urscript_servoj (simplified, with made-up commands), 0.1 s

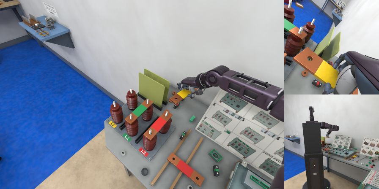R joints 64 63 -77 89 80 -42 -3, 544 -289 196, 0 0 -100, 89 46 0, 22, tips 13 15 91, 15 62 92, 5 38 53, -8 35 47, -18 35 43. Torso joints 808. Base. Head -9 49. Camera 129 -16 706, 65 -10 -75, -15 -99 0
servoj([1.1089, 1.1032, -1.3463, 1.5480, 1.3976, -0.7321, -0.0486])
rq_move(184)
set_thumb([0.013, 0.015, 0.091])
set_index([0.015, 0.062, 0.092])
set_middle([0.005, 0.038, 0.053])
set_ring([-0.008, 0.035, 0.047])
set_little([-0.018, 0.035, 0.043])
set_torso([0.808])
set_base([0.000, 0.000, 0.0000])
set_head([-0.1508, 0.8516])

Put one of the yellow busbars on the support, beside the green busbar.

servoj([1.1907, 1.0394, -1.3867, 1.5961, 1.3397, -0.7867, 0.0602])
rq_move(233)
set_thumb([0.015, 0.031, 0.087])
set_index([0.017, 0.047, 0.085])
set_ring([-0.008, 0.035, 0.048])
